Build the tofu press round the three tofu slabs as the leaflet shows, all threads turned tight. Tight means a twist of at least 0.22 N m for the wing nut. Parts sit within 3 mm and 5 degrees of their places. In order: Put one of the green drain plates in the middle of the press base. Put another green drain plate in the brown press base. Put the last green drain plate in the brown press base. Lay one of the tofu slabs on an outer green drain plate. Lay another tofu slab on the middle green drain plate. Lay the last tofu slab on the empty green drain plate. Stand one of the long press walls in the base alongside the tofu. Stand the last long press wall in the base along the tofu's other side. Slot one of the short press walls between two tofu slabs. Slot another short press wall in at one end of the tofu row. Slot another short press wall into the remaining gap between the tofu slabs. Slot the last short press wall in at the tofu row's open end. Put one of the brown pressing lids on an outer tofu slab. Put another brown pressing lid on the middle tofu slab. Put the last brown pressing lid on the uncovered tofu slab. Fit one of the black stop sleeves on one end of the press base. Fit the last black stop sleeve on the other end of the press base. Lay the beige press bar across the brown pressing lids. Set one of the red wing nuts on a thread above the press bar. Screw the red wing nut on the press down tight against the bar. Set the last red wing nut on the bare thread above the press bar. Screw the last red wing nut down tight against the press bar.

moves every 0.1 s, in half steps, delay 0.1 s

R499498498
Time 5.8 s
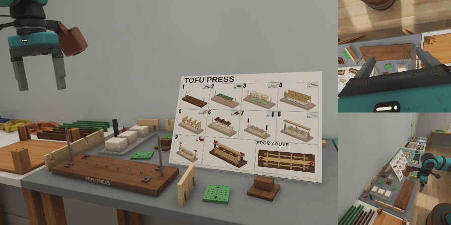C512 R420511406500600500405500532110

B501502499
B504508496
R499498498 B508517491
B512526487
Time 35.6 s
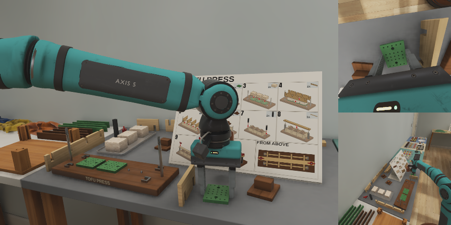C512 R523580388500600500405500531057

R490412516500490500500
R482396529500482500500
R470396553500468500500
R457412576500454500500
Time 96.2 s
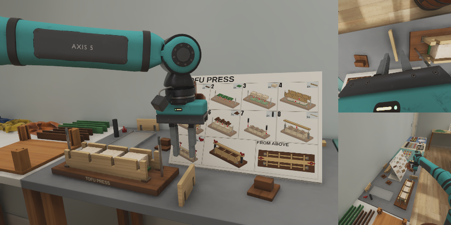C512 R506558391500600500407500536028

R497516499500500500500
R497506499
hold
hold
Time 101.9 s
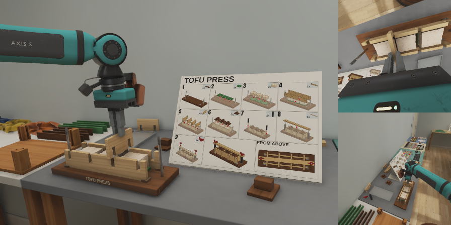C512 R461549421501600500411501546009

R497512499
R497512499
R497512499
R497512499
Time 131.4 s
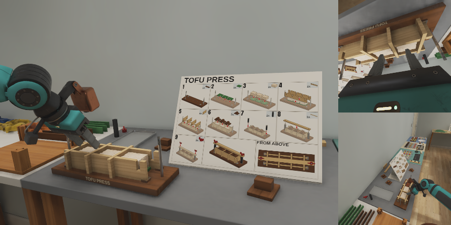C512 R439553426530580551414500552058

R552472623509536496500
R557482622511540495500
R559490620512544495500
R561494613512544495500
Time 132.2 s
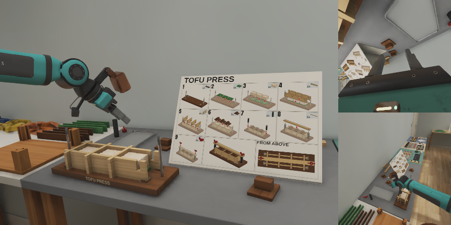C512 R459548466555574538448495585058

R574502592512546495500
R584504584511546494500
R595506573510546495500
R607510564512546495500
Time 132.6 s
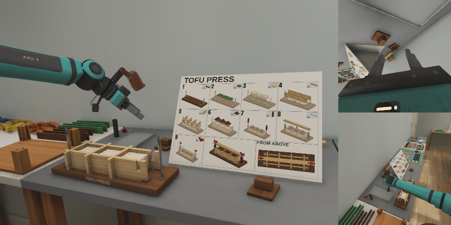C512 R472549483566570526474490596058

R616514554511546494500
R623516544511544495500
R628516536510542495500
R630516529510540494500
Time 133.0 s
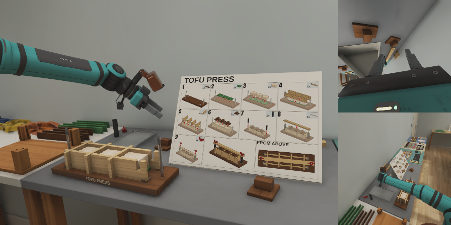C512 R495552495574567509504483598058

R630518523510536495500
R631520517511532494500
R634522507511526494500
R633522497513520493500
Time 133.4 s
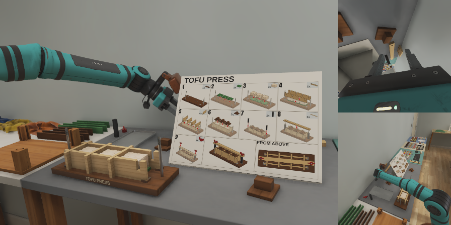C512 R515555499576565498523477595058

R629524486513514494500
R623524478513508494500
R616524474513504494500
R598520476511500494500
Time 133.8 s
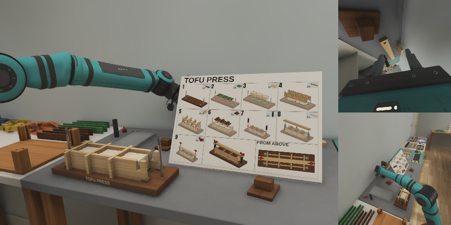C512 R539560497577564495531470590058

R576516481509500495500
R550508486507500495500
R532504493
R515500495
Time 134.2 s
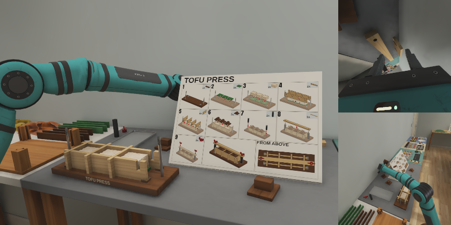C512 R554564494579562498531464588058

R506498498
hold
hold
hold
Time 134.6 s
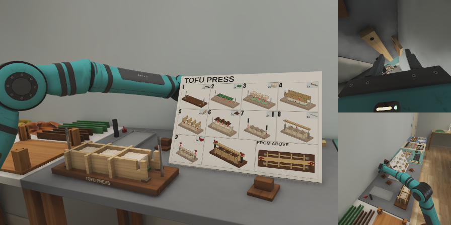C512 R556564493579561498531463588058

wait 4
R496496499
hold
hold
hold
R498496501
R502498499
R504502501499498498500
R508504499
R508506499
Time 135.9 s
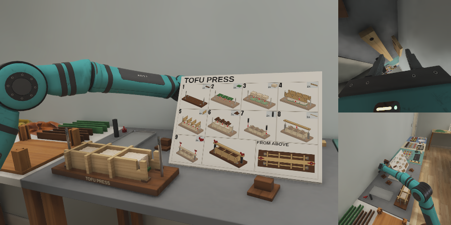C512 R557564493579561498530463588058

R508506499
R509506501
R509504501
R508504499
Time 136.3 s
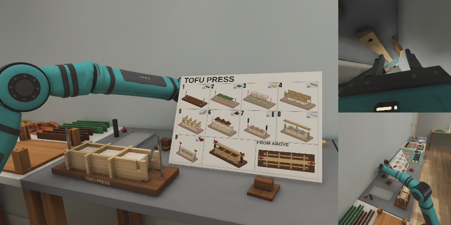C512 R559566493579561499530463588058

R508504499
R508504499
R508504499
R508504499
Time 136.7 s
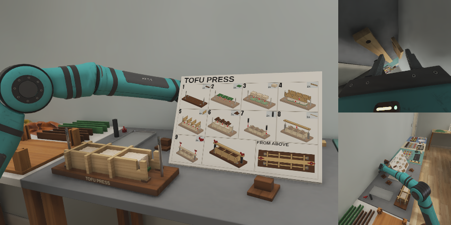C512 R561567494579561499530463588058

R508504499
R508506499
R508506499
R506504500
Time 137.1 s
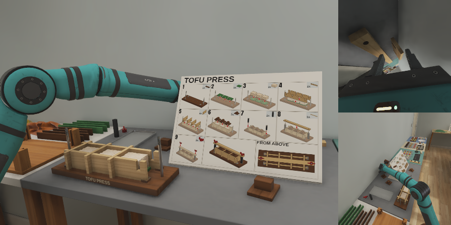C512 R563569494579561499530463588058

R504502499
hold
hold
hold
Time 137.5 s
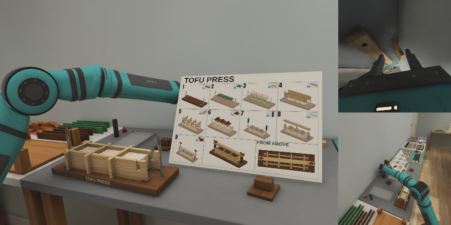C512 R564570493579561499530463588058

R498496501502500499460
R498496501502500499460
R497496499500500500460
R497496499500500500468
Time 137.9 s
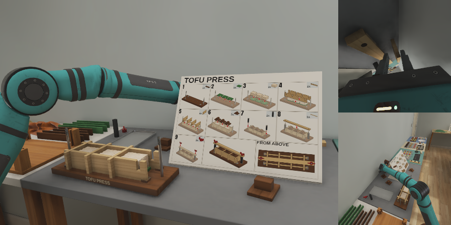C512 R564570494580561499530462588021

hold
hold
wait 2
R479480501
R458462502
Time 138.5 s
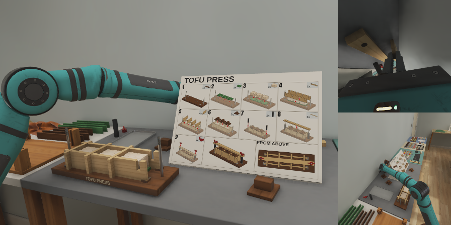C512 R564570493579561499530462588009

R426448506496500501500
R405446511494500502500
R387450522491500503500
R379456524489500506500
